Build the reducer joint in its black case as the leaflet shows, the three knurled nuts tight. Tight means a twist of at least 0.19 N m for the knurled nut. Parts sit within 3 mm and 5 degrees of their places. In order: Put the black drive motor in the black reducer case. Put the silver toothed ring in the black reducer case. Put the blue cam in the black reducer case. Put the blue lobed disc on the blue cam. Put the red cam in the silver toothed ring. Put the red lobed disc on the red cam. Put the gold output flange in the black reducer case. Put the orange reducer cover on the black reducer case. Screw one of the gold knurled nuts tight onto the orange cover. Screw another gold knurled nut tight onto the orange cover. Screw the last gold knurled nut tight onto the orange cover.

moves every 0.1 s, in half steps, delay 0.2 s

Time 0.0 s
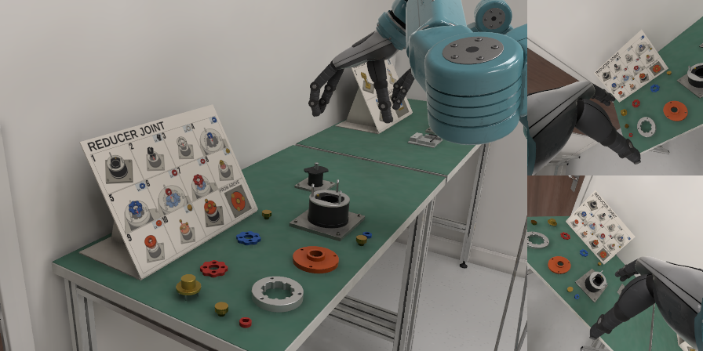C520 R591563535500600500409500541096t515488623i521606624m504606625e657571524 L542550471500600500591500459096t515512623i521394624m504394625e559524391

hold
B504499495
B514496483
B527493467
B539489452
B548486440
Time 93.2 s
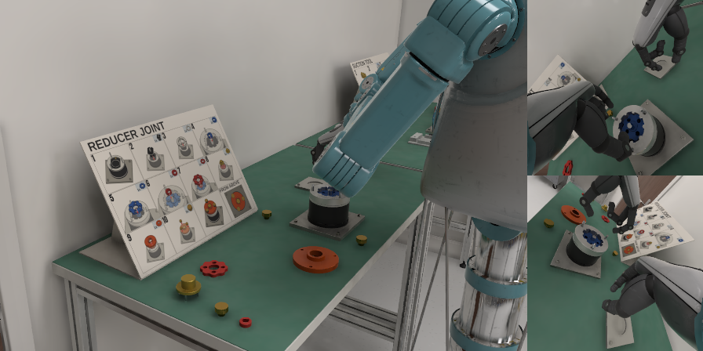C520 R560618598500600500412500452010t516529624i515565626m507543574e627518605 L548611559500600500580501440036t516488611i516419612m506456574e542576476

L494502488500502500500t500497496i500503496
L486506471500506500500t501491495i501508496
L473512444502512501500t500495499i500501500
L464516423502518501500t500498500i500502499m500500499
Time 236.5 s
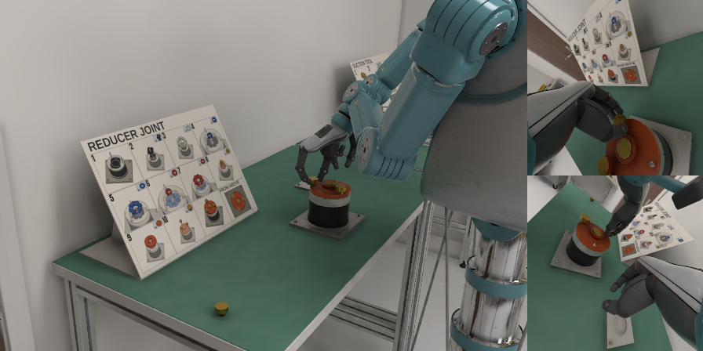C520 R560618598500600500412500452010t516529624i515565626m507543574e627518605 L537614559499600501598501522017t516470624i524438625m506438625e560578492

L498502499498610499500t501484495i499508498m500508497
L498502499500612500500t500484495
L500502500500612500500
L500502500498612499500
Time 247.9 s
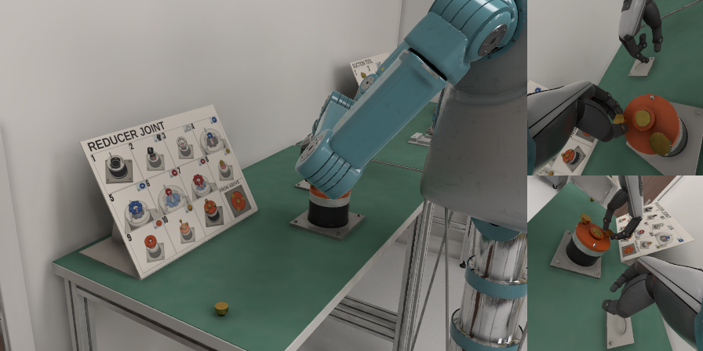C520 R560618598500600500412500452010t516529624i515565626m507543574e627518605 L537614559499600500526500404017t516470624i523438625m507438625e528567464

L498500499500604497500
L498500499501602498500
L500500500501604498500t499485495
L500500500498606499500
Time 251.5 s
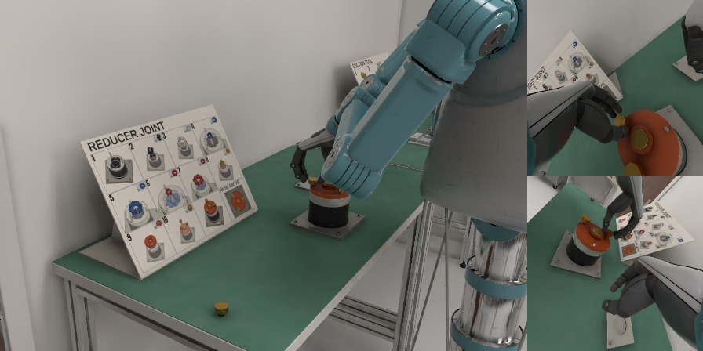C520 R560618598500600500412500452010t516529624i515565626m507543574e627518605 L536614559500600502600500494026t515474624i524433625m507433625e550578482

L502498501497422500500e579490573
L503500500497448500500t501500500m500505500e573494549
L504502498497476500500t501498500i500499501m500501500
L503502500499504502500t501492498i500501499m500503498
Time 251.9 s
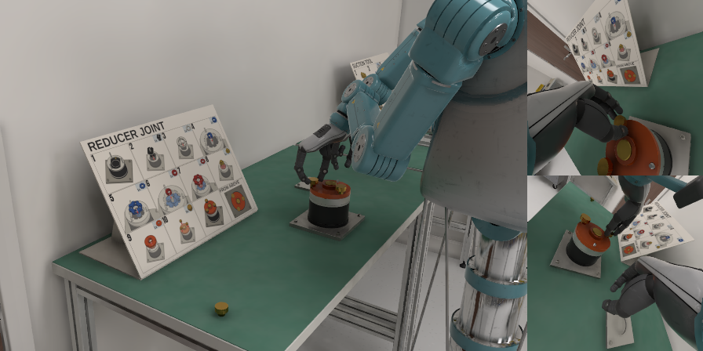C520 R560618598500600500412500452010t516529624i515565626m507543574e627518605 L537614559500600501591499541021t514473625i524437625m507437626e565576497

L500500500499530502500t501485496i499505498m499507497e470508474
L500500500500558500500t501484495i499506498m499508496e438510449
L498500499500586500500t501484495i499506498
L498500499498604499500t501483495i499506499m500508497e424508414
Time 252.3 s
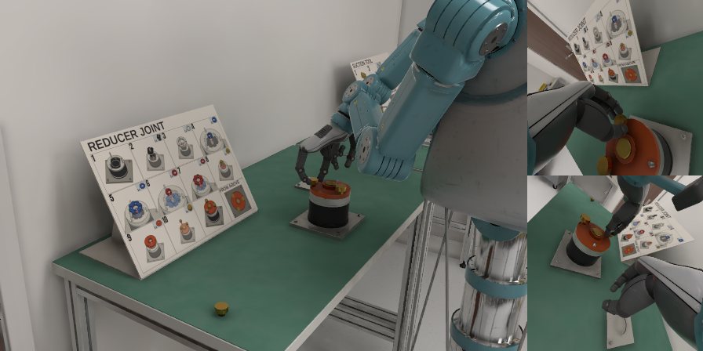C520 R560618598500600500412500452010t516529624i515565626m507543574e627518605 L537614559499600500597500523018t515470624i524437624m506438625e560577492

L498500499498610499500t500483495
L498500499500610500500i499506498
L500500500500612500500
L500500500498612499500
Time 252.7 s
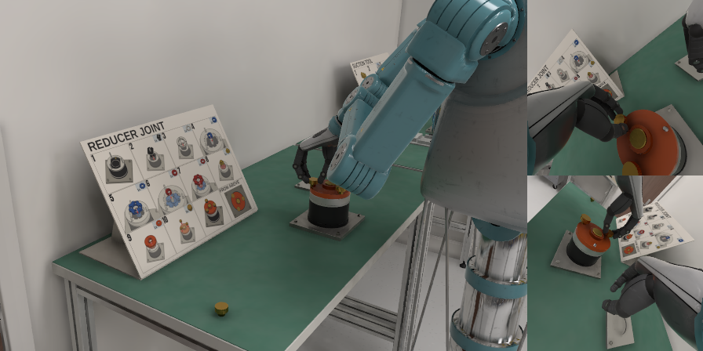C520 R560618598500600500412500452010t516529624i515565626m507543574e627518605 L537614559499600500586501449017t516470624i523438625m506438625e545578475

L500500500500612497500
L500500500500610497500t498484495
L500502500500610497500
L500502500500610497500
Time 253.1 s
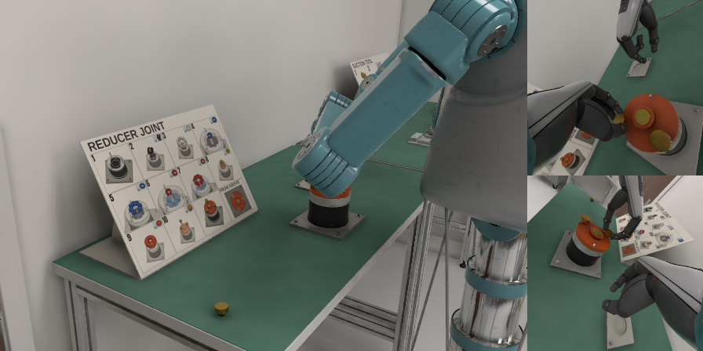C520 R560618598500600500412500452010t516529624i515565626m507543574e627518605 L537614559499600499523499403017t516469624i523437624m506438625e529568464

L498500499501606498500
L498500499501602498500
L500500500500602497500
L499500502500604497500
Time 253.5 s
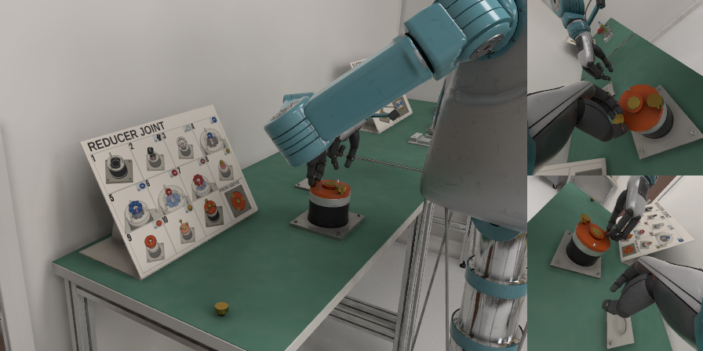C520 R560618598500600500412500452010t516529624i515565626m507543574e627518605 L537614559499600500449499414017t515469624i524437624m506437625e519557469

L499500502501608498500
L500500500500610500500
L502500501499610502500t498485495m500509496
L502500501499604502500
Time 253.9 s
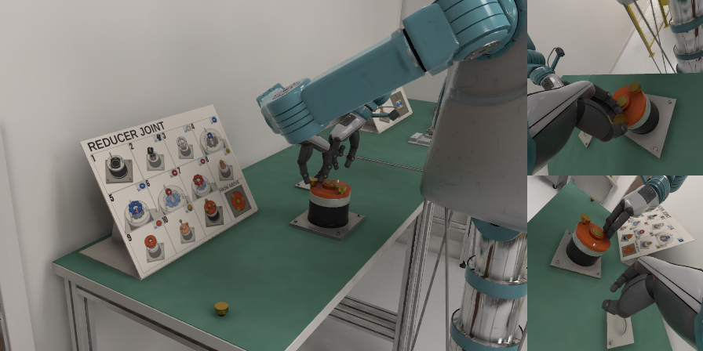C520 R560618598500600500412500452010t516529624i515565626m507543574e627518605 L537614559500600500401500485017t515469624i523437624m506437625e522552488

L502500501499586502500e546462594
L500498500499562502500
L500498500499534502500
hold
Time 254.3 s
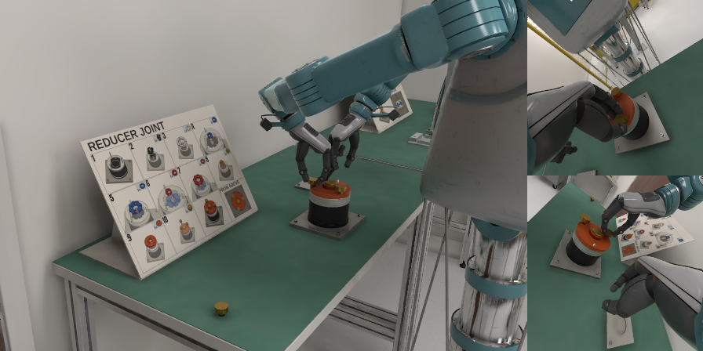C520 R560618598500600500412500452010t516529624i515565626m507543574e627518605 L537614559500600500407500536017t514470624i523438624m506438625e531545507

hold
Li499505499m500508497
Lt499492498i500502500m500504499
Lt500501500i500500499m500500499
Li500499500m500499500
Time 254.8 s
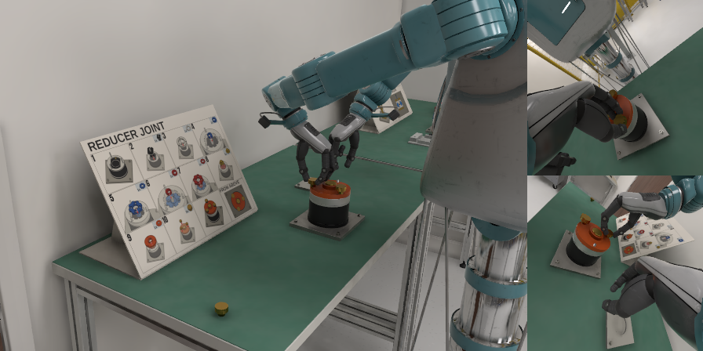C520 R560618598500600500412500452010t516529624i515565626m507543574e627518605 L537614559500600500409500541018t514470624i524437625m506437625e532545508

Lt500501500i500498500m500499500
Lt500501500m500498500
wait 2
Li500501500
L500500500500486500500
L500500500500466500500
L500502500500440500500
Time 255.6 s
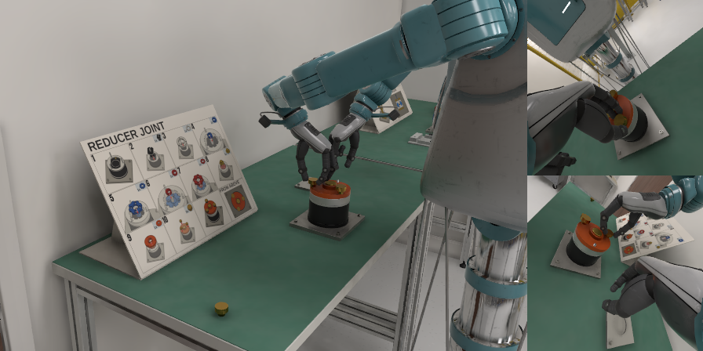C520 R560618598500600500412500452010t516529624i515565626m507543574e627518605 L537614559500600500408500540023t514473624i524436625m506435625e532545507

L500502500500414500500
L498500499501400498500
L498500499503394500500e458524387
L500500500503394500500
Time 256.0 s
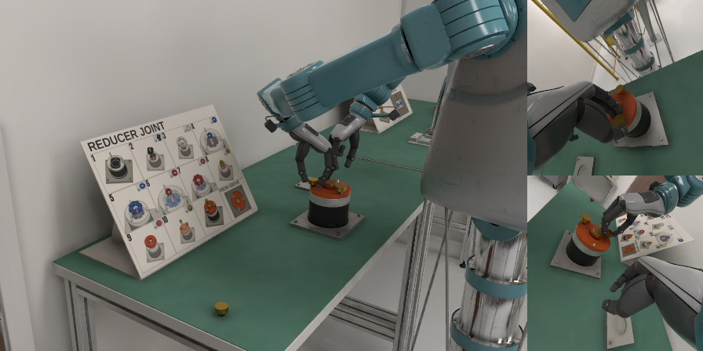C520 R560618598500600500412500452010t516529624i515565626m507543574e627518605 L537614559499600499400499491023t514473624i524436625m506434625e523551491

L501500498501394498500
L500500500501398498500
L500500500503402500500i499501499e502524435
L503500500502404501500
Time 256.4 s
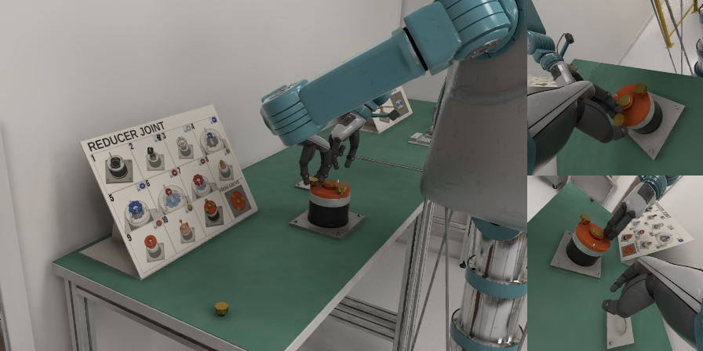C520 R560618598500600500412500452010t516529624i515565626m507543574e627518605 L537614559499600499435499424023t514473624i524436625m506434625e518554471

L500500500500402500500
L499498502503398500500m500501500
L499500502502396501500i500501500
L497500500502394501500
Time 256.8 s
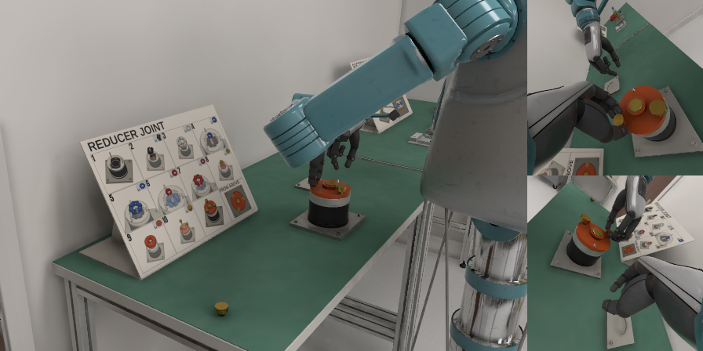C520 R560618598500600500412500452010t516529624i515565626m507543574e627518605 L537614559500600499499499400023t514473624i523436624m506434625e523563464

L497500500500394500500i500502500
L500500500499394502500
L500502500499394502500
L502502501499394502500
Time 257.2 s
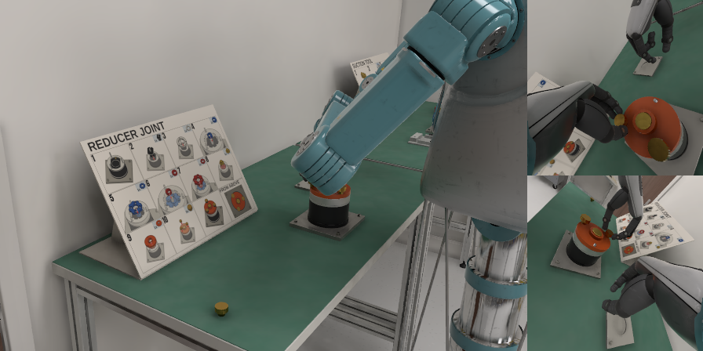C520 R560618598500600500412500452010t516529624i515565626m507543574e627518605 L537614559501600501575500434022t514473624i523437624m506435625e538575471

L503502500497394500500e575508587
L503500500497402500500t501499500i500496501m500504500
L503500500496422502500t502494499i500499501m500502500
L503502500497448500500t502487497i500503500m500504498
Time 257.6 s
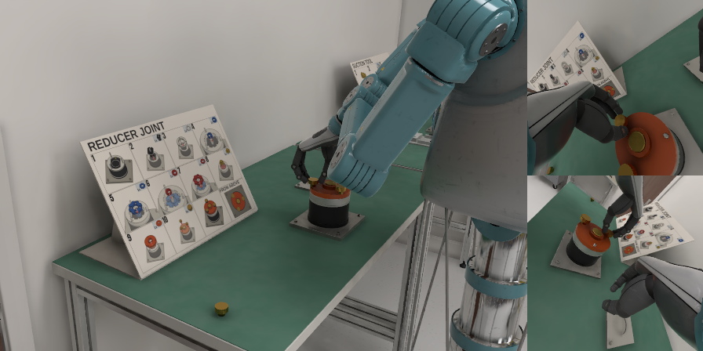C520 R560618598500600500412500452010t516529624i515565626m507543574e627518605 L537614559501600501600499496022t514473624i523437624m506435625e554578487

L503500500499476502500t502481495i499508498m500507497
L500500500499500502500t502486496i499506498m500506497
L499500502499526502500t503486496i499507498m499507497
L499500502500554500500t503485496
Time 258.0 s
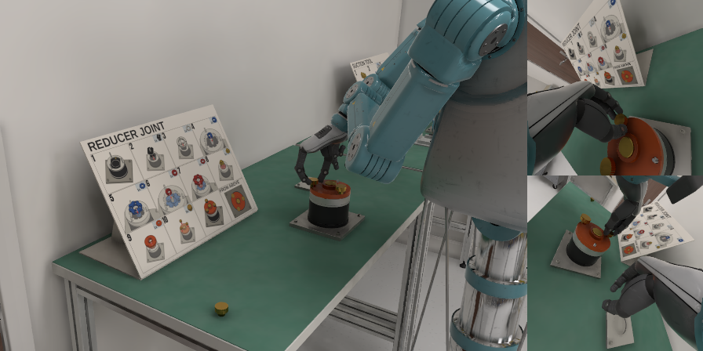C520 R560618598500600500412500452010t516529624i515565626m507543574e627518605 L537614559500600500596500527018t514469624i524436625m507437625e558577493

L497500500500582500500t503483495i499508498m500507497e444506434
L497500500500598500500
L499500502498606499500t502483495
L500500503498608499500m500506498e419474423
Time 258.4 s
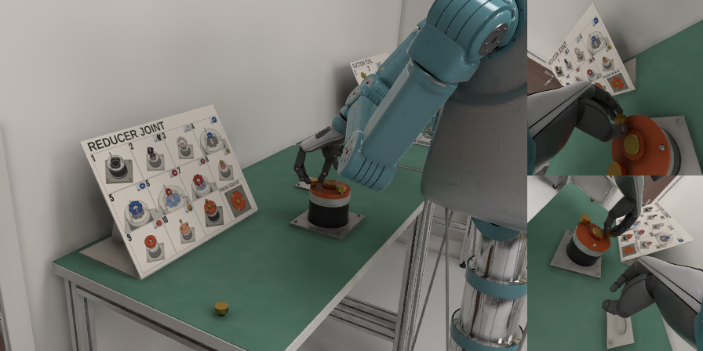C520 R560618598500600500412500452010t516529624i515565626m507543574e627518605 L537614559499600500597501474017t515470624i523437625m506438624e549578481

L500500503501608498500
L502500501501608498500
L502500501501608498500
L502500501500606497500
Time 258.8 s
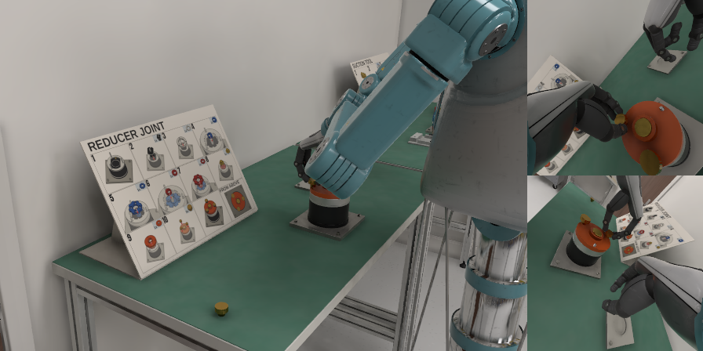C520 R560618598500600500412500452010t516529624i515565626m507543574e627518605 L537614559499600500551500414017t515470624i524437625m507438624e532571466

L503502500500604497500
L503502500500600497500
L503500500501598498500e461444534
L503500500500596500500
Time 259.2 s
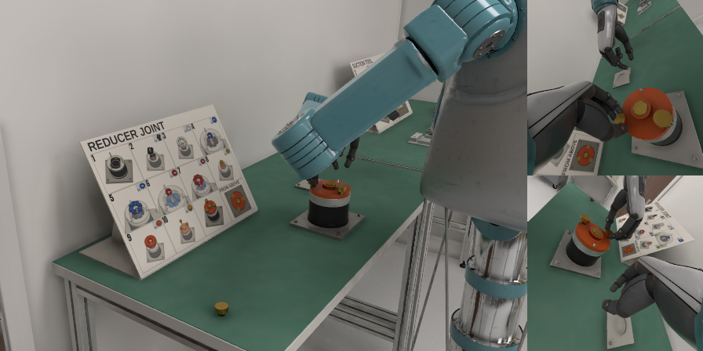C520 R560618598500600500412500452010t516529624i515565626m507543574e627518605 L536614559499600500479499402017t516469624i523436625m506438624e520558465

L503500500500600500500t497484495i499509497
L504500498498604499500t495490497i499507498m500504499
L504500498500606497500t494490497
L504500498498608499500t493488496i499508498m500505498
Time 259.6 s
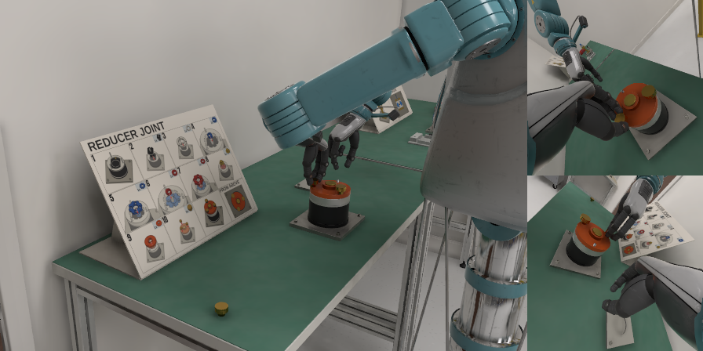C520 R560618598500600500412500452010t516529624i515565626m507543574e627518605 L536614559499600500426499433016t519468624i524436625m506439624e518552478

L503500500500608500500t493486495i499509497m500506497
L500500503500602500500t492485495i499506498m500508497e548466609
L500500503500584500500
L500498507502562501500t489486495i500503499
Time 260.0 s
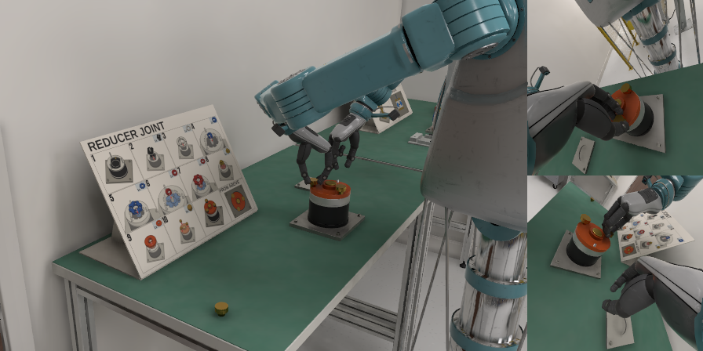C520 R560618598500600500412500452010t516529624i515565626m507543574e627518605 L537614558501600500400501504014t521468624i523440624m505438625e526547500

L501498506500536503500
Lt487488495m501509496
hold
L501498506502502501500
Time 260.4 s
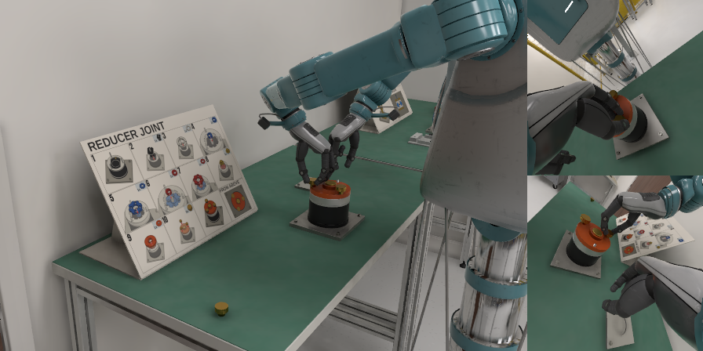C520 R560618598500600500412500452010t516529624i515565626m507543574e627518605 L537614558500600499408501540013t522466623i524440624m505437625e531545508

L503498507
hold
Li500501500
Lt493491497m499507497
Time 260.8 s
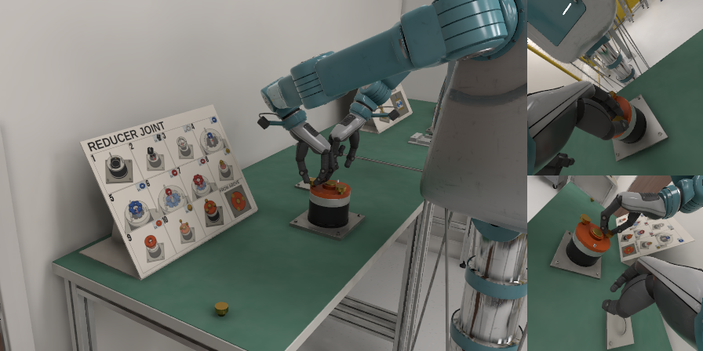C520 R560618598500600500412500452010t516529624i515565626m507543574e627518605 L536614558500600499409501541012t521466623i523441624m507437625e531545508

Lt497497499i500501500m500503499
Lt500501500i500499500m500499500
Lt499501500
Lt498502500i500498500m500498500
Lt498502500i500498500m500498500
Lt498503500i500497500m500497500
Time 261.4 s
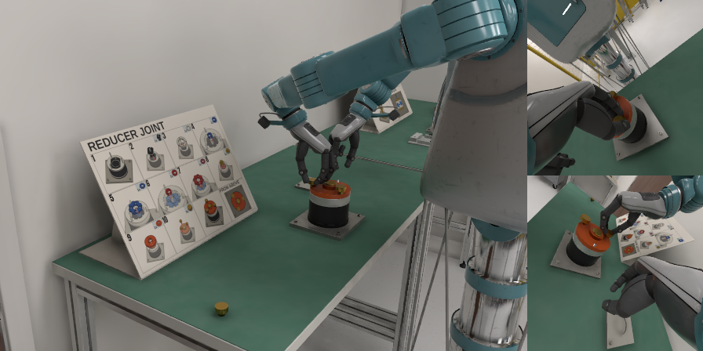C520 R560618598500600500412500452010t516529624i515565626m507543574e627518605 L537614558500600500409501541016t523468624i524440624m507435625e532544508

Lt498502500
Lt498501500
Lt498500500
L500500500500496500500i500501500
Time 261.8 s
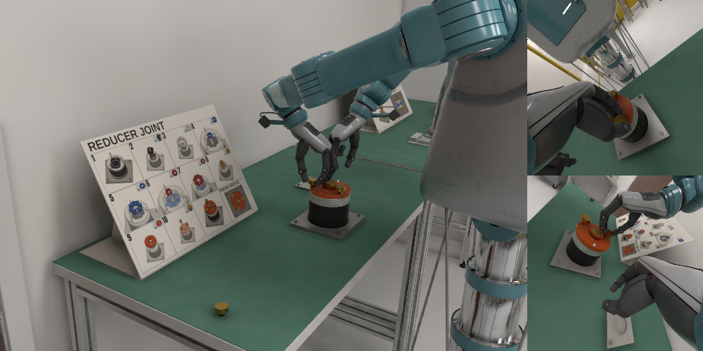C520 R560618598500600500412500452010t516529624i515565626m507543574e627518605 L537614559500600500409500541022t522472624i524436624m507432625e532544508

L500500500500478500500
L500502500500454500500
L500502500500426500500e453518425
L498502499500404500500t500498499
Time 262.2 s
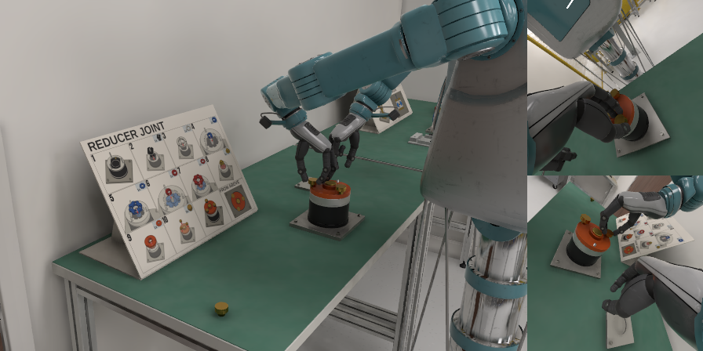C520 R560618598500600500412500452010t516529624i515565626m507543574e627518605 L537614559500600500403500525023t520472624i524437624m507432625e528546504

L498500499502394501500
L500500500503392500500t501499500i499500499e459516388
L500500500503394500500
L500500500501398498500i499501499
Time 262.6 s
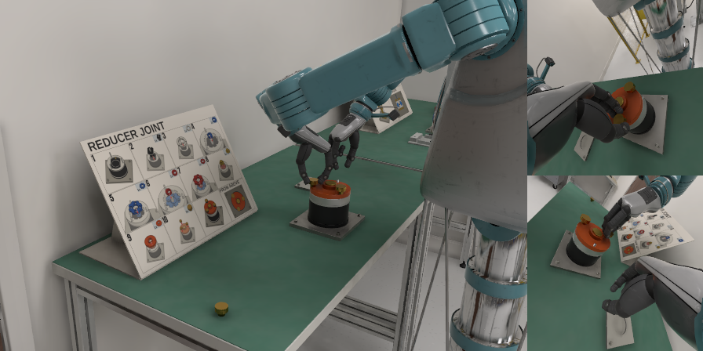C520 R560618598500600500412500452010t516529624i515565626m507543574e627518605 L537614559499600500416499446022t520471623i524436624m507432625e518550482

L502500501501400498500e502526428
L502500501501402498500i500502500e529560438
L500500500503400500500e549574451
L500500500502398501500
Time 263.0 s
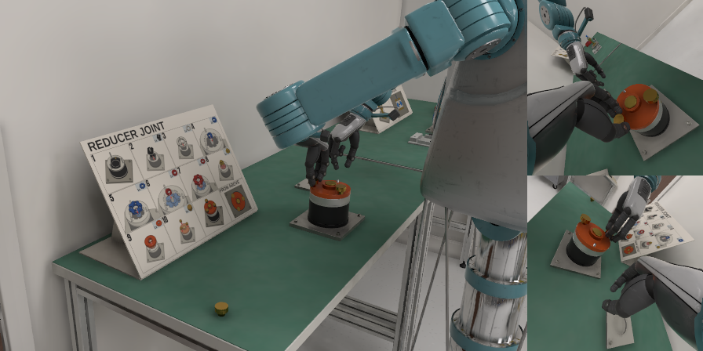C520 R560618598500600500412500452010t516529624i515565626m507543574e627518605 L537614559500600499464499407022t521471624i523437624m507432625e518556467

L497498500502406501500
L496500502502424501500
L497502500502450501500t494498501i500496502m500505500
L498504499499478502500
